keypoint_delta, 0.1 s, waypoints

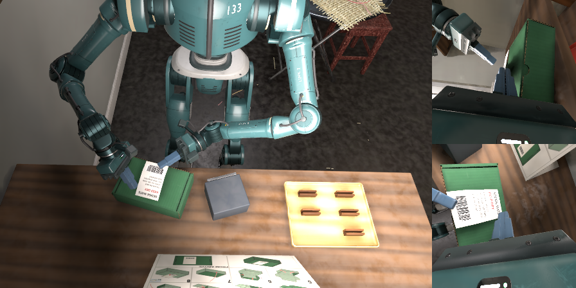R -211 808 331, 34 85 -40, -24 -33 -91, 0. L -134 837 411, -80 8 -59, 7 100 5, 0. Base. Camera 939, 4 86 51, 100 -5 0

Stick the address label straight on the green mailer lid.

R540537487500499499500499499 L499508500501494499501503500 B500500500
